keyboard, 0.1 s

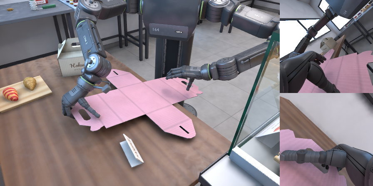R -236 513 548, -12 99 -8, -81 -14 -57, 35, tips 89 -14 59, 17 33 96, 4 35 94, -9 34 91, -19 36 83. L 158 502 751, -46 87 17, 82 50 -30, 81, tips 13 11 103, 18 -89 104, 3 -90 105, -11 -90 102, -24 -88 86. Base. Camera 539, -1 60 80, 100 1 0

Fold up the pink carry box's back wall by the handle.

R> x1 L> a4 r8 s14 q1 l2
